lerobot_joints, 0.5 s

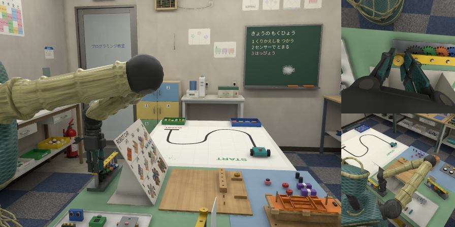R joints 109 48 56 140 -97 -68 -30, 466 -146 846, 0 0 -100, 87 50 0, 24. Torso joints 617. Base. Camera -63 -1298 1309, 63 76 -18, 77 -64 -1
{"j1.pos": 109.0, "j2.pos": 47.9, "j3.pos": 55.5, "j4.pos": 140.0, "j5.pos": -97.4, "j6.pos": -67.6, "j7.pos": -30.3, "grip.pos": 21, "t1.pos": 616.7, "forward.pos": 0.0, "left.pos": 0.0, "turn_left.pos": 0.0}

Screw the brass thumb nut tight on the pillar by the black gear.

{"j1.pos": 107.1, "j2.pos": 48.5, "j3.pos": 57.5, "j4.pos": 139.9, "j5.pos": -97.5, "j6.pos": -69.0, "j7.pos": 27.1, "grip.pos": 0, "t1.pos": 617.3, "forward.pos": 0.1, "left.pos": 0.1, "turn_left.pos": 0.0}
